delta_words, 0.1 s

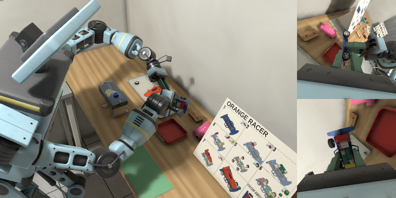R 95 878 1080, 37 57 74, -28 82 -50, 39. L 70 848 1126, 43 51 -75, -50 -55 -67, 24. Base. Camera 1039, -1 62 78, 100 2 0

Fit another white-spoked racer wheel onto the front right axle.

R right 1 up 16 away 10 tipaway 3 cw 1 tipleft 1 close 10 L left 7 down 15 near 10 tipaway 1 cw 1 tipleft 2 close 9
